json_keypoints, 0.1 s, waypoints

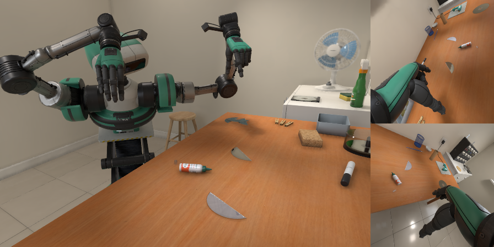R 524 13 967, 0 0 -100, 100 0 0, 96, tips 15 -12 123, 21 106 124, 4 106 125, -13 107 122, -28 104 102. L 420 432 1000, 0 0 -100, -100 0 0, 72, tips 15 12 123, 15 -105 124, 6 -44 75, -10 -40 70, -22 -39 62. Camera 1221 48 1077, -93 22 -30, 24 97 -3
{"right": {"points": [524.3, 13.2, 1087.2, 466.0, 13.2, 967.3, 582.0, 13.1, 967.1], "thumb": [14.9, -12.0, 123.1], "index": [21.1, 105.6, 124.2], "middle": [4.0, 106.3, 125.3], "ring": [-12.5, 106.7, 121.6], "little": [-28.1, 104.4, 102.2]}, "left": {"points": [420.4, 432.4, 1120.2, 374.1, 432.4, 1000.3, 465.9, 432.5, 1000.0], "thumb": [15.1, 12.3, 123.0], "index": [15.1, -105.4, 123.7], "middle": [6.0, -43.5, 75.5], "ring": [-9.7, -39.6, 70.1], "little": [-21.6, -39.0, 62.0]}}

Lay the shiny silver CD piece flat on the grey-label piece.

{"right": {"points": [524.5, 12.5, 1087.1, 466.5, 12.6, 967.1, 582.5, 12.6, 967.1]}, "left": {"points": [421.8, 432.2, 1118.2, 375.8, 432.1, 998.2, 467.8, 432.2, 998.1], "thumb": [15.0, 12.0, 123.1], "index": [15.9, -105.7, 124.2], "middle": [6.1, -43.4, 74.6], "ring": [-9.9, -40.6, 66.4], "little": [-21.4, -39.4, 59.3]}}
